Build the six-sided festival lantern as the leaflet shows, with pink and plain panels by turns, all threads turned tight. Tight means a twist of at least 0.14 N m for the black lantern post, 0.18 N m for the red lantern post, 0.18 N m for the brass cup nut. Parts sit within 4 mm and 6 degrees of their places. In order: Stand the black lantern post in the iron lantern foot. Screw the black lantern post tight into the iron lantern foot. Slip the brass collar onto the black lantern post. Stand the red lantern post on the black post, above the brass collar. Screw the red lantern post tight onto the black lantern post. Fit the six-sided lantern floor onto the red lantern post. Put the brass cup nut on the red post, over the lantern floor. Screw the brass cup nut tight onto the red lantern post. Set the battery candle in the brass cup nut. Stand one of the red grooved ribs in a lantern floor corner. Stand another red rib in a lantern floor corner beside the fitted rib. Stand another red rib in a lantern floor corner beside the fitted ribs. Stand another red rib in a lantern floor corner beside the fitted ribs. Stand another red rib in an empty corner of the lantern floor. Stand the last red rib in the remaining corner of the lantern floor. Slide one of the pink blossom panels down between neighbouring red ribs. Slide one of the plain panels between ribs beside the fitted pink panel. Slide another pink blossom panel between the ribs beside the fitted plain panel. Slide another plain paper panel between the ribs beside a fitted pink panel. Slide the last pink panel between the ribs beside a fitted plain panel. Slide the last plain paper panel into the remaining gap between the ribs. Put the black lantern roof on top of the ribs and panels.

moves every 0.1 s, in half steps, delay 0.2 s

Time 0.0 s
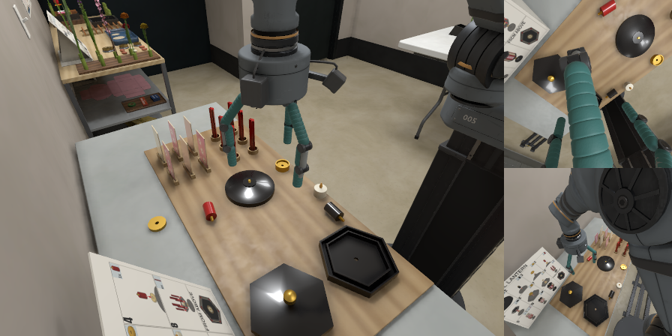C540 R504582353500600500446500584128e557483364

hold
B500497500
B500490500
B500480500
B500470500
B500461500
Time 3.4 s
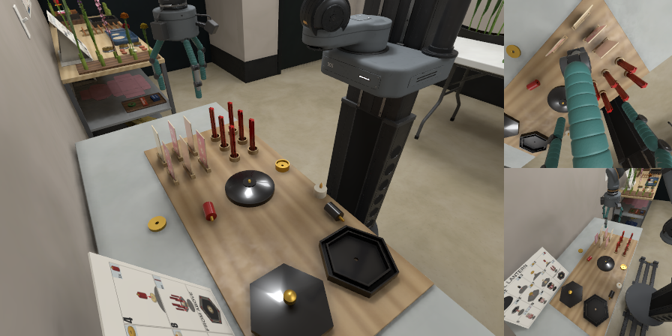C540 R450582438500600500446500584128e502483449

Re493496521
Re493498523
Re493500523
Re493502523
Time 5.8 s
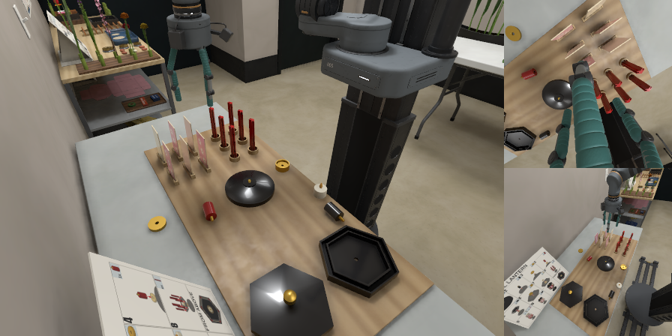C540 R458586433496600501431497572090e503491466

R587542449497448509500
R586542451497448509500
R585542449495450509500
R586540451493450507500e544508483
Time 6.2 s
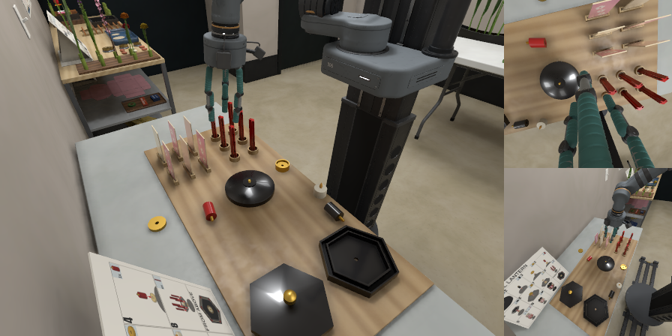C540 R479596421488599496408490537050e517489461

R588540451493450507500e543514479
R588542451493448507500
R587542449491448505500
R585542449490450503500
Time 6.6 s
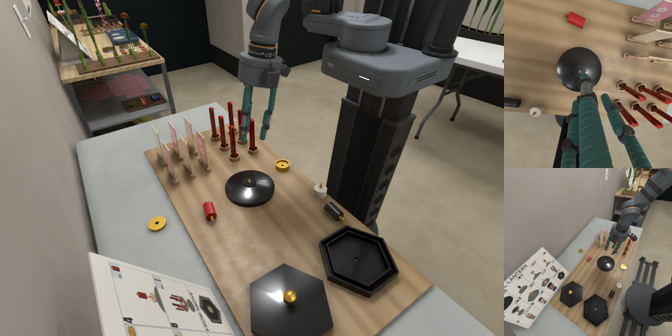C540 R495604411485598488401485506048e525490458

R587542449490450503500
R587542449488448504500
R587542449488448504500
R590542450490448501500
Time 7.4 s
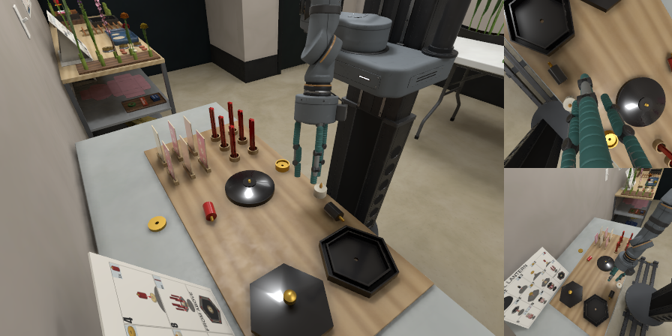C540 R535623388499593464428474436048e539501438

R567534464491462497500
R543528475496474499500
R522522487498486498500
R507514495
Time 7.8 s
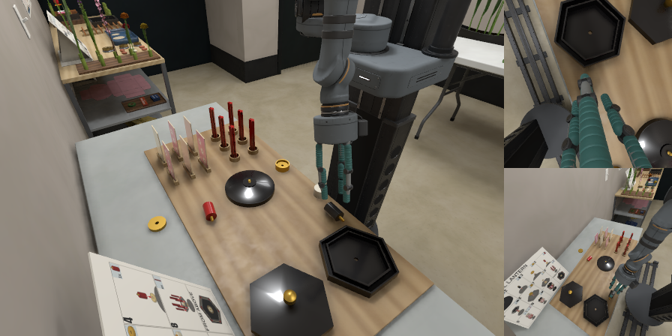C540 R549630380510591460447471420048e541506429

hold
hold
R497508494
R496520488
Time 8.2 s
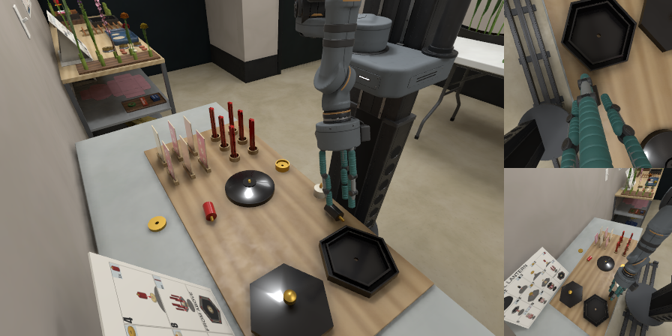C540 R550633379512591460450471419048e542509426

R499534482
R501542478498500500500
R503538481
R502526488
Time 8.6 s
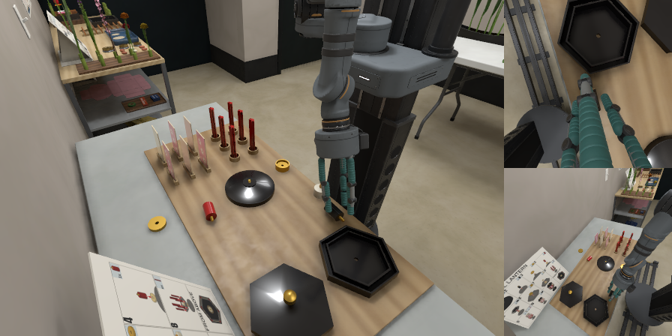C540 R550638376512591460450471419048e541513424

R501512494
hold
hold
hold
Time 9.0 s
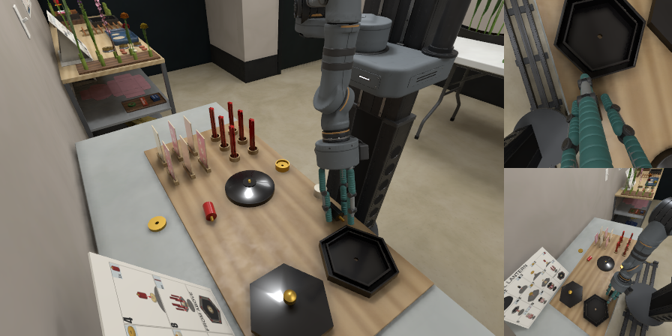C540 R550643374512591460450471419048e542519421

R500500500500500500487
hold
hold
hold
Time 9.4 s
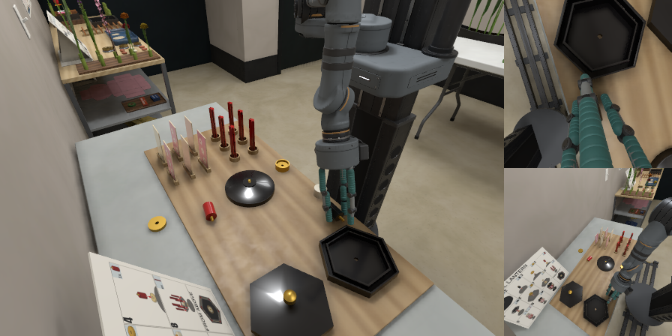C540 R550643374512591460450471419045e542519421

hold
hold
hold
R500488498
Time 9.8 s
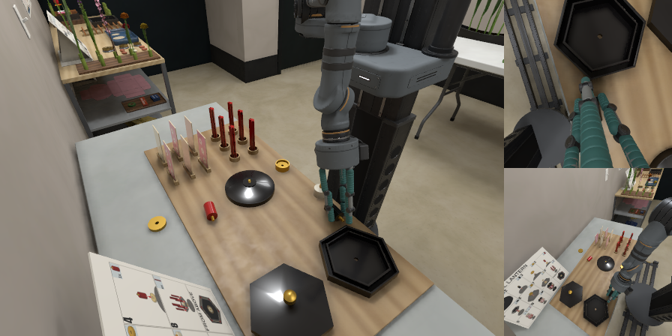C540 R550643374512591460450471419036e542519421

R495474497500502500500
R478458491495510497500
R459450484489520492500
R433454474482534487500
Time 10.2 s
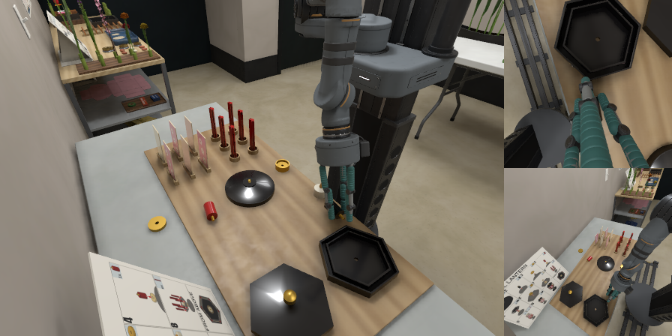C540 R549638373512590458447470421036e541515422

R416464466476542485500
R405474460472546486500
R401484460472546490500
R399492458471546492500
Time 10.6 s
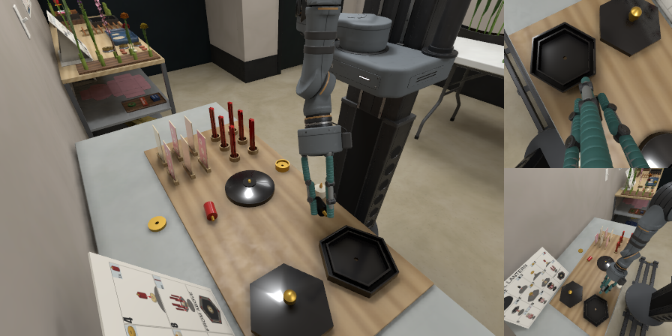C540 R532629366506581441424465445036e532514428

R399498458469546495500
R397504461469548498500
R401508462470546502500
R414514468472542504500
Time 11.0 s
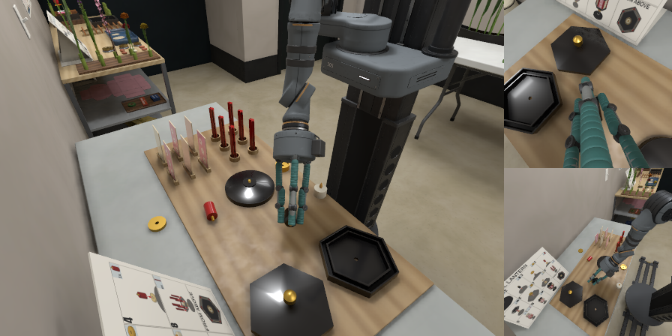C540 R513629358490568428411462477036e527521431

R429518474477536506500
R451514483485524506500
R472510490491514505500
R487504496496508503500
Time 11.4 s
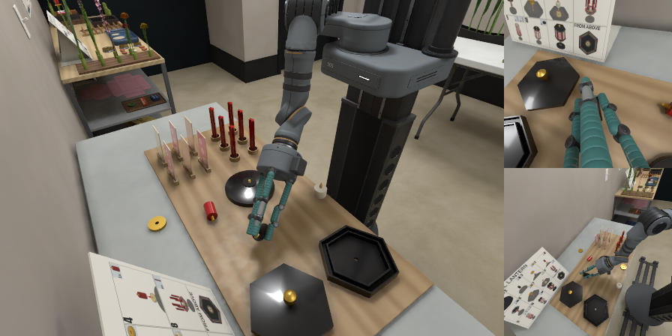C540 R494632352466553423410458511036e526538430

R498502498
hold
hold
R500504500506500497500
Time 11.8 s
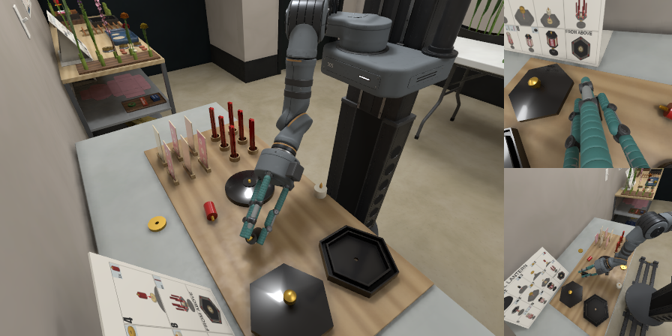C540 R493632351462552423411457515036e527540429

R500508498511500494500
R497514496525500488500
R497522494536500483500
R497524494543500477500
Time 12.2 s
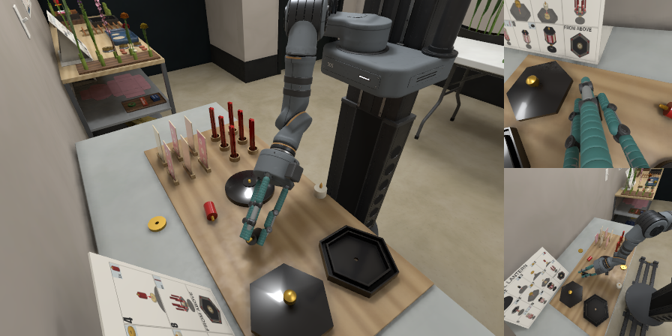C540 R492634351465560428409460511036e525536427

R497526494545500477500
R499520496539500480500
R501518496534500483500
R502516498526500486500
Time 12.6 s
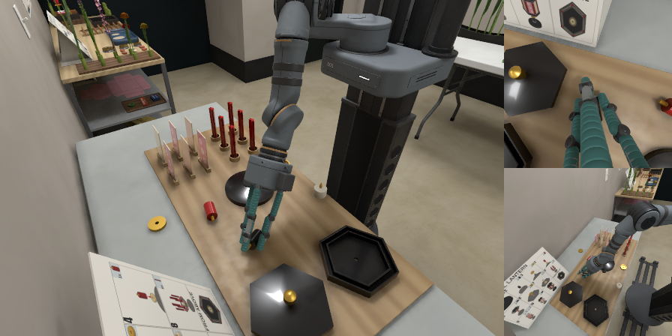C540 R492639350477584450404473500036e519527415

R504518499517500491500
R502516502508502497500
R501510504
hold
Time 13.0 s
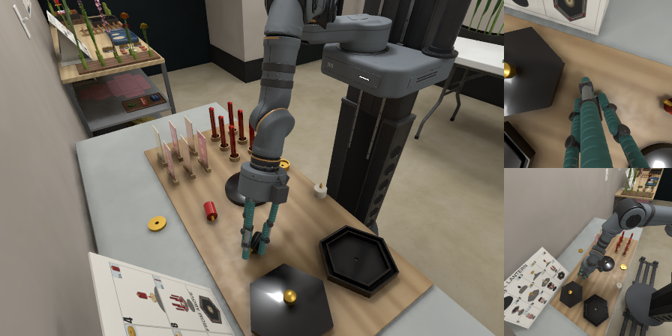C540 R492643349483591462402481497036e515525405

R498504502502500500500
hold
R500502502
R500502502
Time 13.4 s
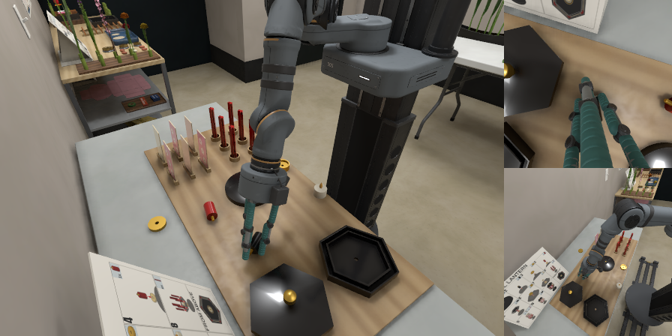C540 R492643349483591463402481497036e515524404

R500502502500500500512
hold
hold
hold
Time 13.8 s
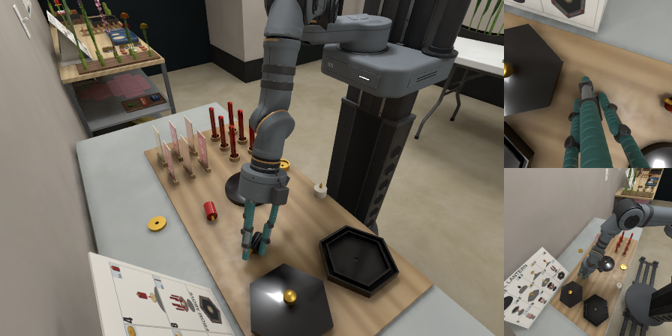C540 R492643350483591463402481497044e515525404

R498500498502500500500
R498502498506500497500
R498502498511502494500
R497502496513502494500
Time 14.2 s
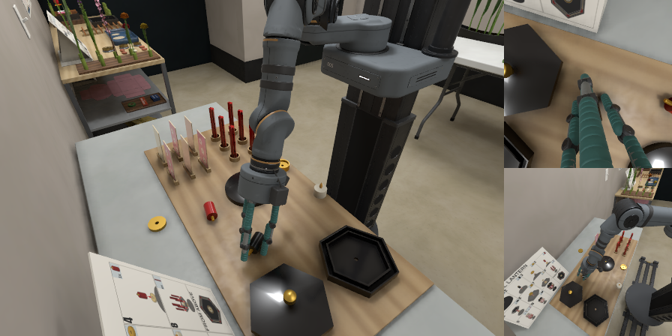C540 R492643349484592464402482497048e514524402

R499502496512500496500
R500502498512500496500
R500502500511500494500
R503502493513500494500
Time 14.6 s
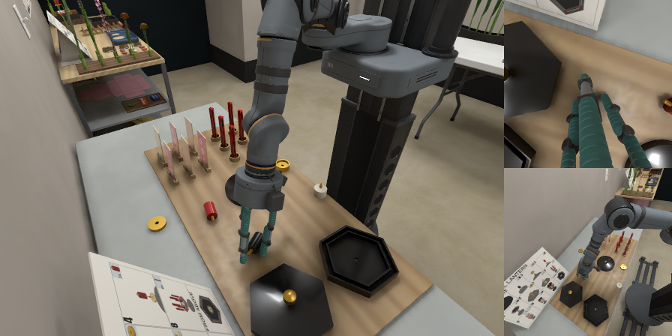C540 R491644349488595473401486496048e513521393

R504504497513500494500
R504504501523502491500
R497506505531502489500
R492504503529502492500
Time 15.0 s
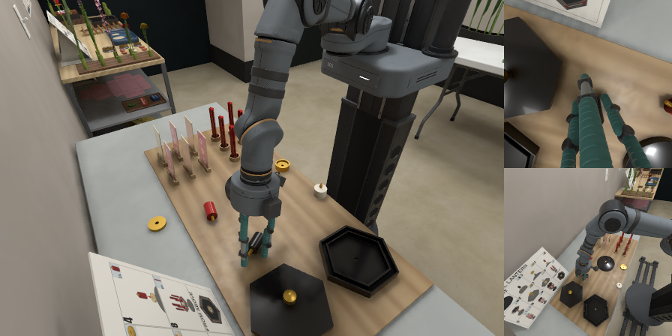C540 R493644348495598484400494494048e516522386

R494504499521502493500
R498502498512502496500
R500500500
hold
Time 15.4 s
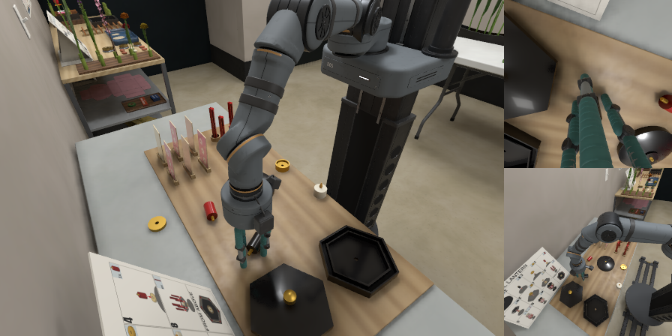C540 R491645348500600500400500495048e516531383

hold
R500500500500500500487
hold
hold
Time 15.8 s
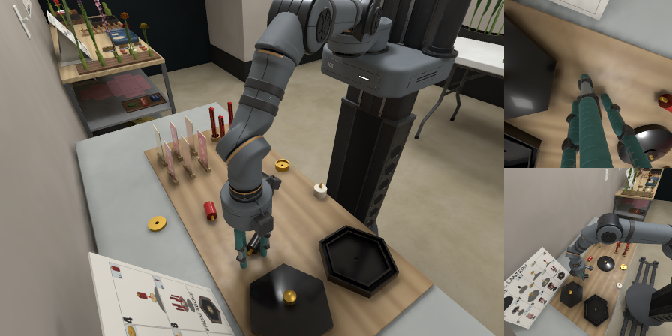C540 R491645348500600500400500495047e516531383

hold
hold
hold
R500488500
R500476498496498503500
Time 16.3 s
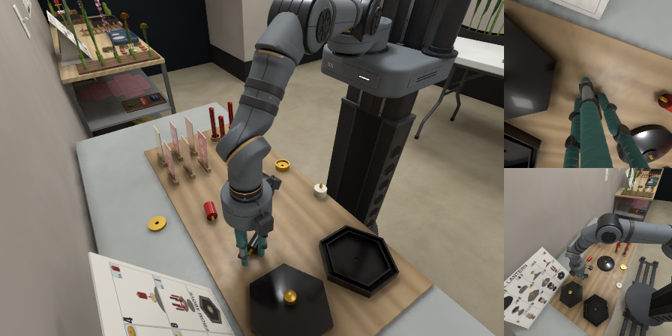C540 R492645348500600500400500495036e516531383

R497462496483494509500
R499458494472490512500
R499466496473490510500
R500482498483494507500
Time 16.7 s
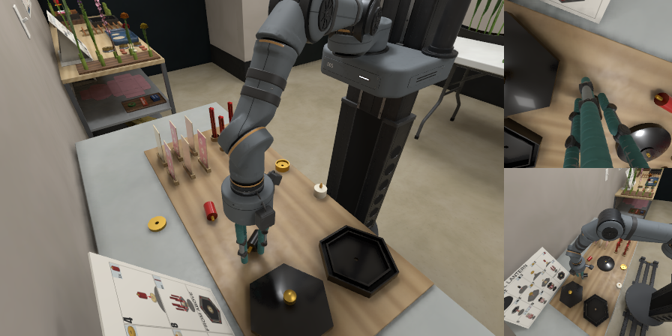C540 R491639348496600492400495492036e517519386

R499492494486494504500
R499494496488494504500
R497492496486496504500
R498492498486496504500
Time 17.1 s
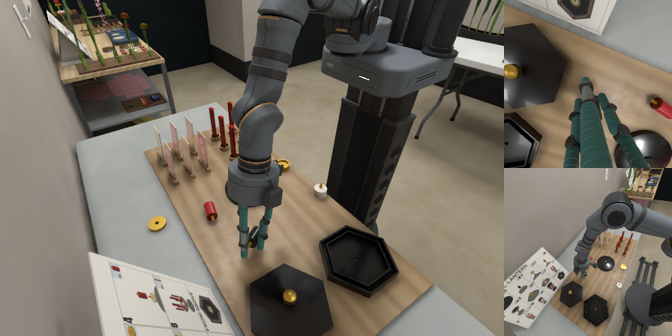C540 R491636347492597479401489489036e517514389

R496494503489496506500
R496494501486494504500
R502492498486494504500
R502492500486496502500
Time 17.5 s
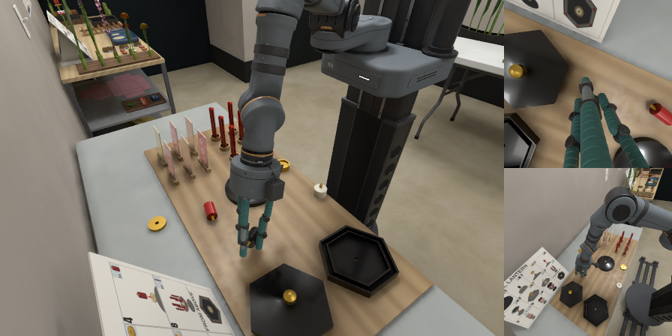C540 R491634347488594469402483486036e514514397

R503492495484494502500
R501494496482494505500
R501494496479492505500
R501494496476490504500
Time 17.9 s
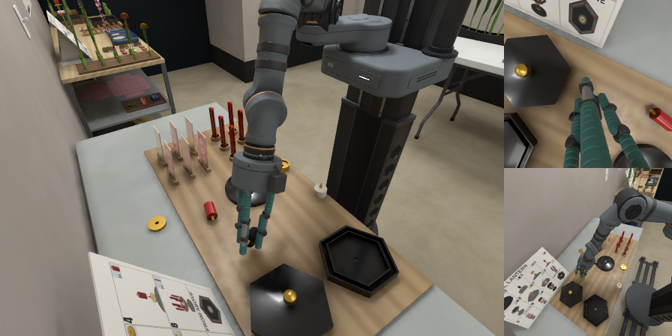C540 R491633346486590459404478485036e514519410

R503494495474490504500
R503492495474492504500e525576589
R503494495475492506500
R501494492473490506500
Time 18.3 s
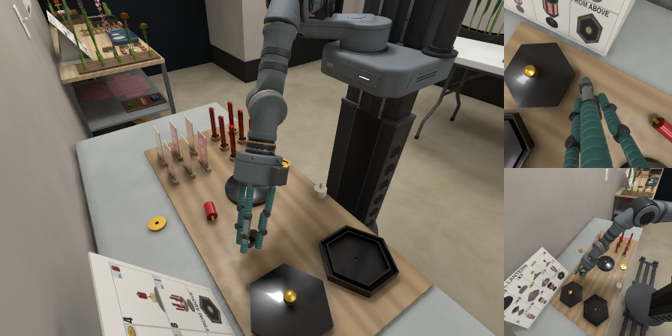C540 R491632345485581444406471484036e518533428

R501502492466488505500e529616585
R501508494460486506500e529642583
R501510494460486506500e523640575
R501508496468488505500e512610555
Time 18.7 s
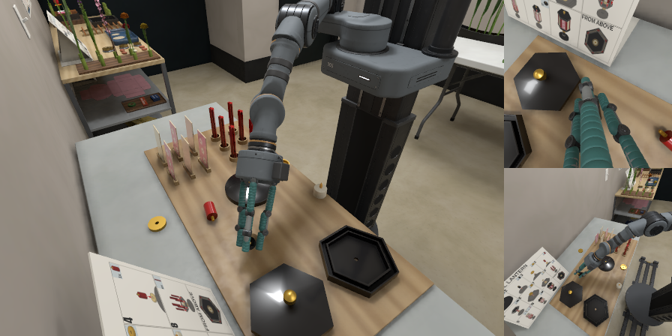C540 R491631344486567427408463484036e525555445

R499502496478492503500e505574536
hold
hold
hold
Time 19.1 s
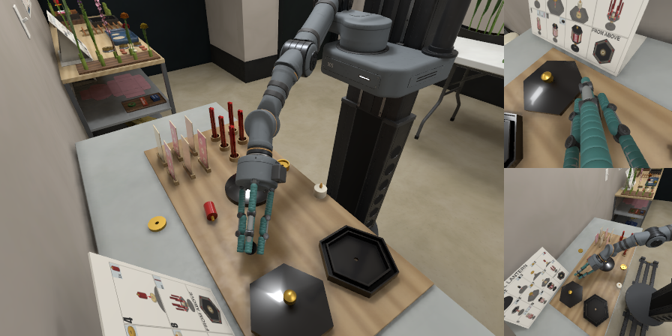C540 R491633343489552415411457485036e526570452

hold
hold
hold
Re500494500
Re497488494
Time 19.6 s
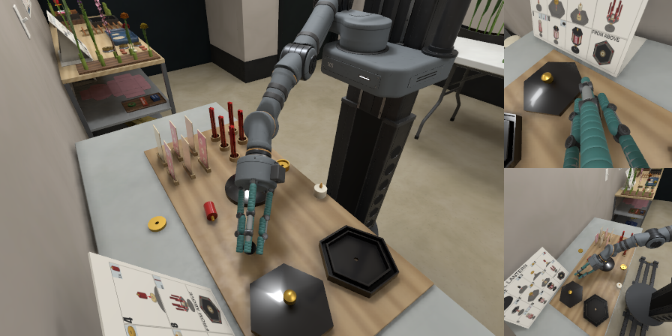C540 R491633343489551415411457485036e526571453

R500506500
R500514500
R501518508
R501518520
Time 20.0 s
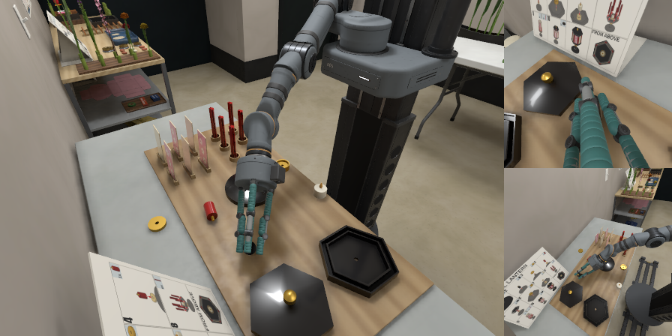C540 R491634343489551415411457485036e526571452

R502514526
R504514526e506500513
R503514518
R501512508
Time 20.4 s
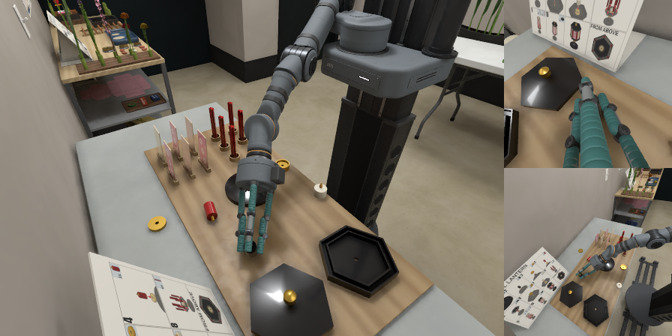C540 R492636347489551414411457486036e528572455

hold
hold
hold
R500506500
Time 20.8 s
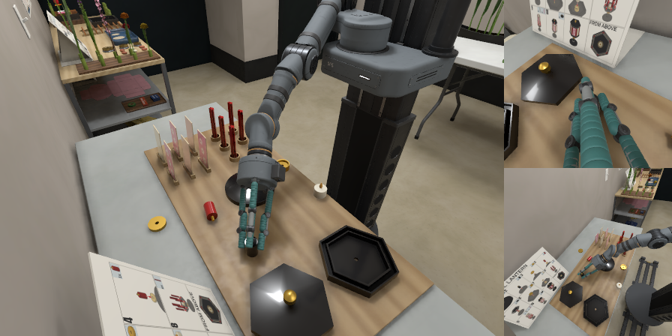C540 R492637349489551415411457486036e528572456

R500506500506500499516
R500506500514500498500
R500506498526500496500
R500504498542500494500
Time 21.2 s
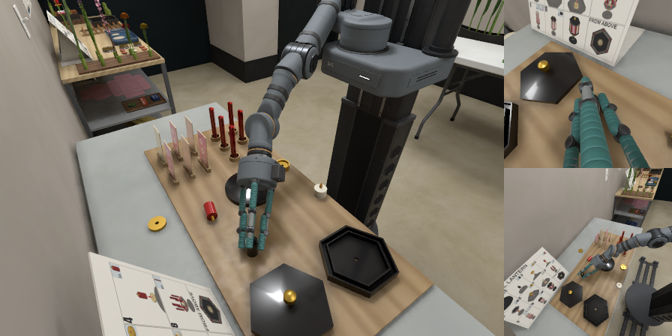C540 R492638349490555417411458484042e527569454

R500502500548500495500
R500500500544500495500
R500502502540500496500
R500500502538500496500
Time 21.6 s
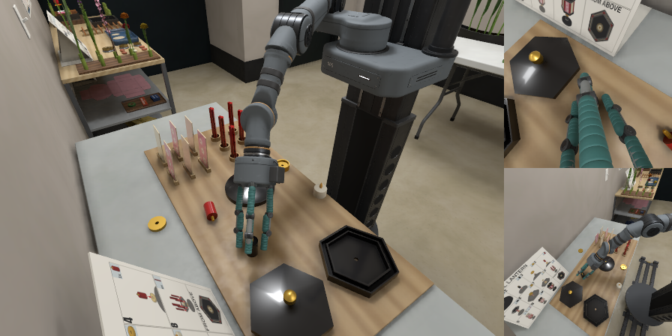C540 R492638349492577436409468473052e517543436

R500502502534500497500
R502502500532500497500e483434399
R502502502530502498500e493452412
R502500502528502498500
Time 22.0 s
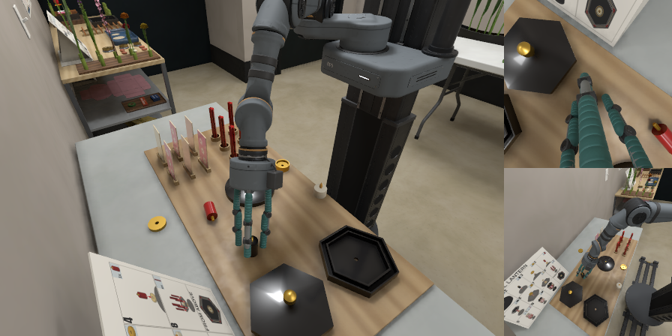C540 R491639349495588454409477467052e511529420

R502500502528500498500
R504500499532500497500
R506502501534500497500
R505502503536500497500
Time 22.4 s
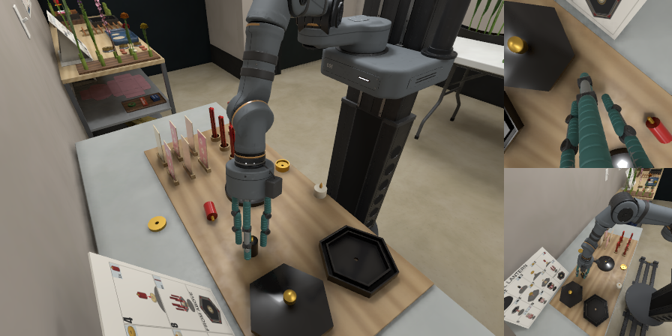C540 R492638349498597475408488462052e510519397

R497500509532502499500
R495500507526502500500
R498502502516502502500
R500500500508500501500
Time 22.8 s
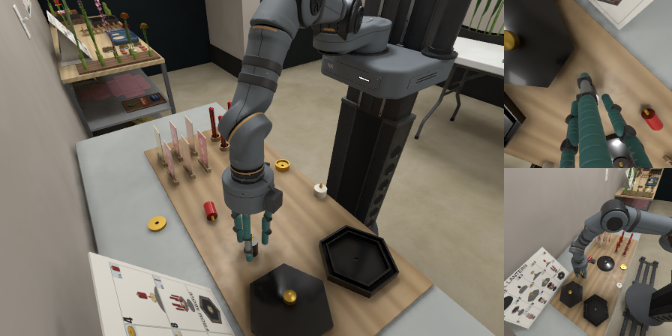C540 R492638350501600496408499461052e514523388

hold
hold
R500508502
R501516504
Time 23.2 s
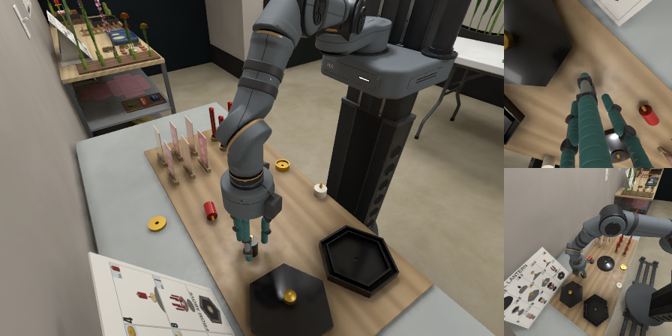C540 R492638350501600500408500461052e514525387

R503520506
R503516506
R501510504
hold
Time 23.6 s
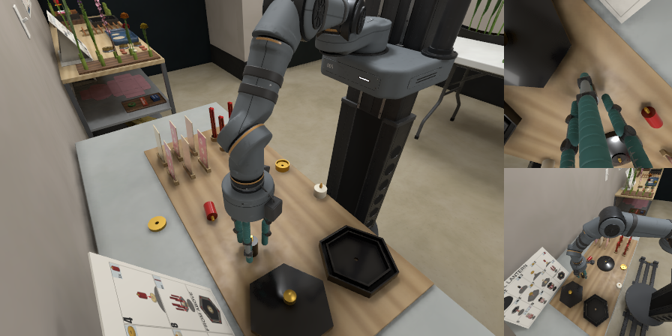C540 R493642351500600500408500461052e514527387

R500500500
hold
R500500500500500500471
hold
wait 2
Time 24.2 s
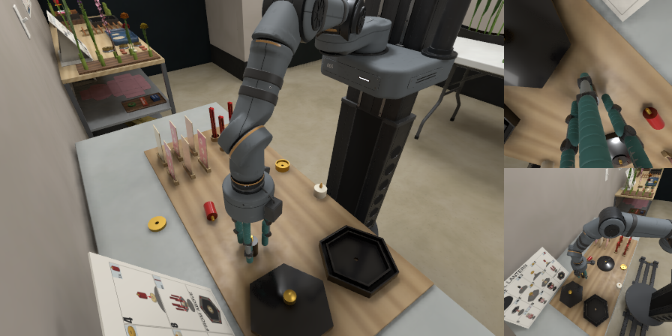C540 R492642351500600500408500461051e514527387

hold
hold
hold
hold
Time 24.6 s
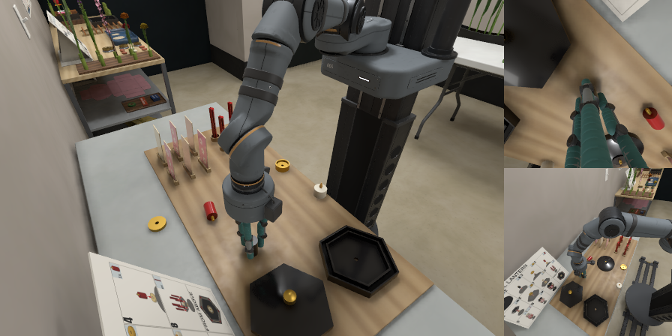C540 R492642351500600500408500461029e514527387

hold
R500500500500500500490
hold
hold
hold
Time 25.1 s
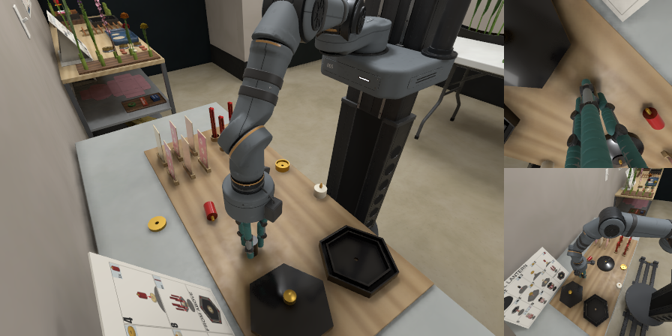C540 R492642351500600500408500461028e514527387

hold
R500488500
R501478504500498500500
R500472524500488500500
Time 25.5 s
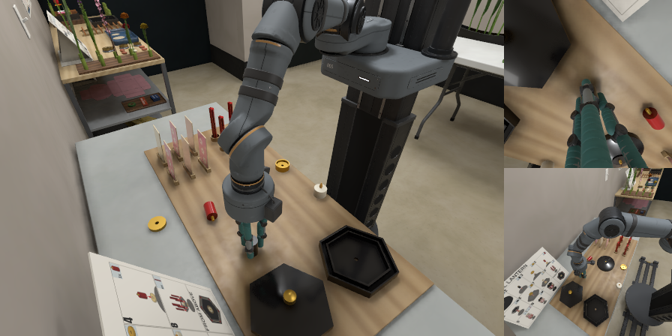C540 R492642351500600500408500461028e514527387

R497472549500474500500
R493474572500462500500
R495480588502454500500
R496484594502450500500
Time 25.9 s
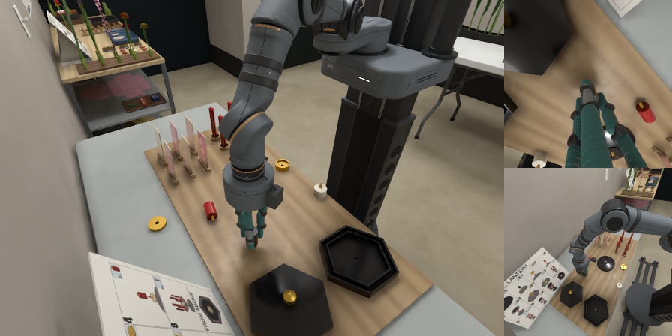C540 R492636358500600499414499449028e512517393

R496486596502448500500
R494486598502448500500
R494484598502448500500
R494484596502448498500
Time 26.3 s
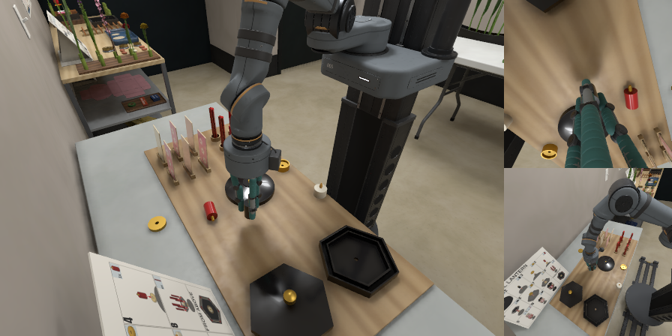C540 R491633378499600499439499421028e508507404

R495484592502450498500
R496488581502456500500
R496492565502464500500
R498502543502476500500
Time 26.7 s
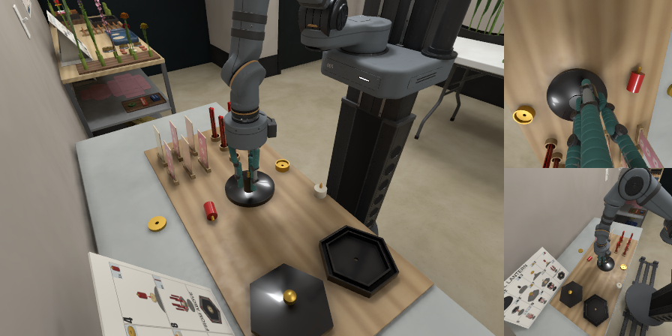C540 R490629398500600499472499404028e504500416

R499510522502488500500
hold
R500502502
hold
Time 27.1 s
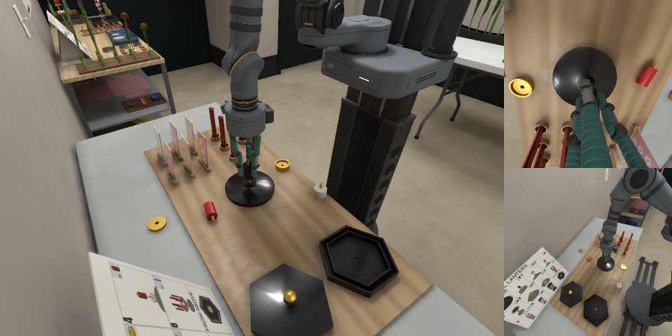C540 R490630406500600500487500401028e502500419

hold
R502510500
R504520497
R504520497
